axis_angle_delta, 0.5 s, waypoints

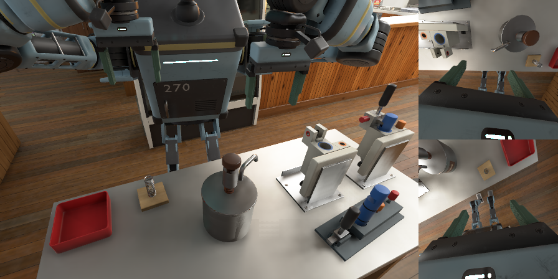R 345 -146 351, 0 0 -100, -3 -100 0, 93. L 446 156 317, 0 0 -100, 0 -100 0, 93. Base. Camera 862 -51 538, -79 13 -60, 16 99 0

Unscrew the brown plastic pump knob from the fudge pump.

right position: 1.5 -9.0 -6.5; rotation: 0.08 -0.03 -1.00 6.3; gripper: 5.8
left position: 5.5 -8.2 -3.7; rotation: 0.08 -1.00 -0.02 0.3; gripper: 6.8
base: 0.0 0.0 0.0
